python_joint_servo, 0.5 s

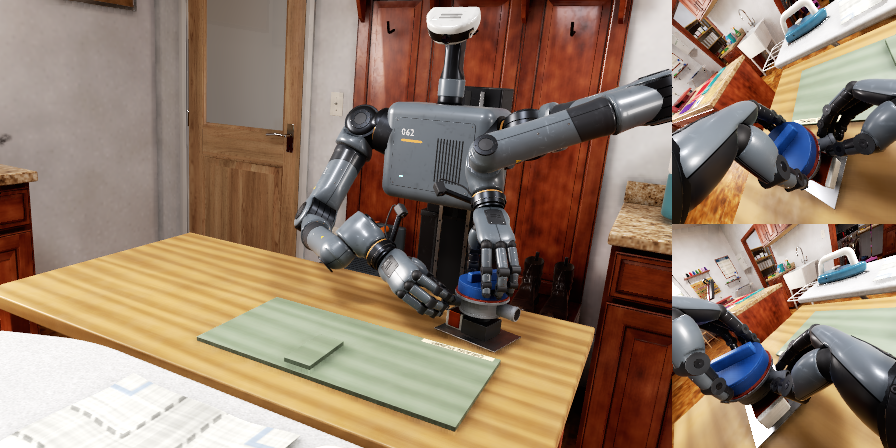R joints 31 14 -42 84 -106 43 -157, 458 216 71, -42 75 -50, 88 48 -1, 13, tips 18 29 124, 24 57 123, 6 59 123, -13 56 121. L joints 111 96 -116 138 -120 77 -71, 419 268 109, 1 0 -100, -76 -65 -1, 85, tips 21 -1 124, 29 -103 125, 6 -101 125, -17 -95 121. Torso joints 645. Base. Camera 1419 617 455, -80 -55 -24, -58 81 6
right.servo_j([0.537, 0.238, -0.726, 1.467, -1.857, 0.748, -2.732])
right.gripper.move(0.013)
right.move_thumb(0.018, 0.029, 0.124)
right.move_index(0.024, 0.057, 0.123)
right.move_middle(0.006, 0.059, 0.123)
right.move_ring(-0.013, 0.056, 0.121)
left.servo_j([1.931, 1.671, -2.029, 2.401, -2.101, 1.340, -1.248])
left.gripper.move(0.085)
left.move_thumb(0.021, -0.001, 0.124)
left.move_index(0.029, -0.103, 0.125)
left.move_middle(0.006, -0.101, 0.125)
left.move_ring(-0.017, -0.095, 0.121)
torso.move(0.645)
base.move(0.000, 0.000, 0.000)

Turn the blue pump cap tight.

right.servo_j([0.540, 0.233, -0.726, 1.460, -1.855, 0.744, -2.738])
right.gripper.move(0.016)
right.move_thumb(0.018, 0.028, 0.124)
right.move_index(0.024, 0.058, 0.123)
right.move_middle(0.006, 0.060, 0.123)
right.move_ring(-0.013, 0.059, 0.121)
left.servo_j([1.931, 1.678, -2.031, 2.410, -2.106, 1.325, -1.269])
left.gripper.move(0.088)
left.move_thumb(0.021, 0.000, 0.124)
left.move_index(0.029, -0.105, 0.124)
left.move_middle(0.006, -0.104, 0.125)
left.move_ring(-0.017, -0.098, 0.121)
